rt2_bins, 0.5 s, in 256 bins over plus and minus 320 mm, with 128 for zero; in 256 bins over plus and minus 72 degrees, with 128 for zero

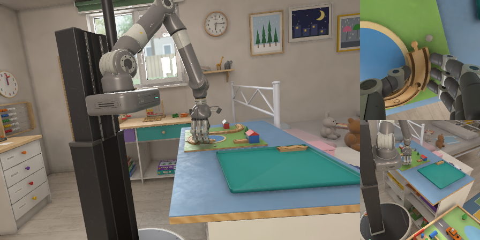R 316 288 829, 0 0 -100, -12 -99 0, 35, tips 0 -29 176, 30 26 178, 0 29 178, -30 27 177. Base. Camera 591 -783 1121, -34 92 -17, 94 33 -10

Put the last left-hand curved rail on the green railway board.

0 128 128 124 128 128 128 221 128 128 128 128 128 128 128 128 128 128 128 128 128 128 128
